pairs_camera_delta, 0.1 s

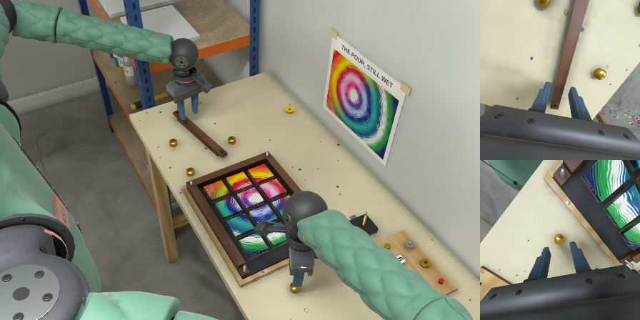R 128 253 1115, 0 71 70, 4 -70 71, 38. L -159 -148 1538, 0 72 70, -78 43 -45, 35. Base. Camera 1029, -1 -72 -70

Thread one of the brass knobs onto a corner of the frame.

R: position x=-1 y=+5 z=+4 rotation rx=+0.0 ry=+0.2 rz=+0.1 | L: position x=+0 y=+0 z=+0 | base forward=+0 left=+0 turn_left=+0.0
